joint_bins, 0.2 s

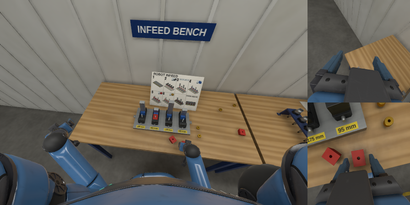R joints -4 -30 122 -9 -69 20, 338 -227 35, 40 -11 -91, -25 -97 1, 62. L joints 43 -10 138 0 -75 4, 393 507 265, 58 55 -60, 71 -70 5, 94. Torso joints 783. Base. Camera 105 -2 851, 61 -2 -80, -3 -100 0

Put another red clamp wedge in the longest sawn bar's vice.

129 130 122 128 132 127 168 128 128 128 128 128 128 255 128 128 128 128
